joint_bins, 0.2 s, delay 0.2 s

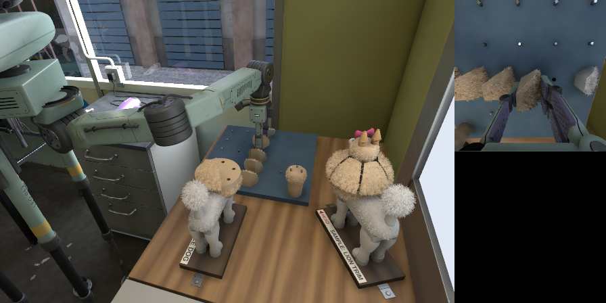R joints 31 102 -93 82 -78 89 -107, 804 106 69, 1 0 -100, 39 92 0, 34. Torso joints 619. Base. Camera 664 -747 631, 2 82 -57, 100 -7 -7

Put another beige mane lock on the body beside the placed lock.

136 133 132 132 133 131 143 65 128 128 128 128
